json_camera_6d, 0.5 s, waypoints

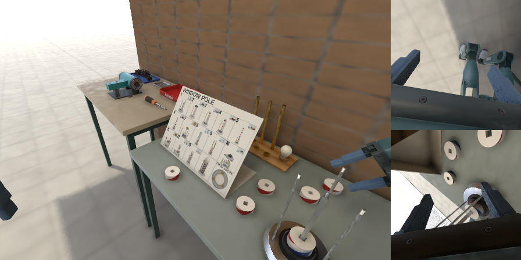R 399 121 491, -65 45 61, 65 75 14, 78. L -347 126 275, 0 85 53, 99 -8 11, 110. Base. Head -8 32. Camera 544, 0 -85 -53
{"right": {"position": [0.399, 0.121, 0.491], "rotation": [0.393, -0.481, 0.784, 0.647, 0.750, 0.136], "gripper": 0.078}, "left": {"position": [-0.347, 0.126, 0.275], "rotation": [-0.136, -0.521, 0.843, 0.991, -0.075, 0.113], "gripper": 0.110}, "base": [0.000, 0.000, 0.000], "head": [-0.136, 0.559]}

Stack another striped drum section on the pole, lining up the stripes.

{"right": {"position": [0.444, 0.138, 0.541], "rotation": [0.129, -0.822, 0.554, 0.792, 0.422, 0.442], "gripper": 0.078}, "left": {"position": [-0.346, 0.126, 0.274], "rotation": [-0.136, -0.520, 0.843, 0.991, -0.075, 0.113], "gripper": 0.110}, "base": [0.000, 0.000, 0.000], "head": [-0.136, 0.559]}
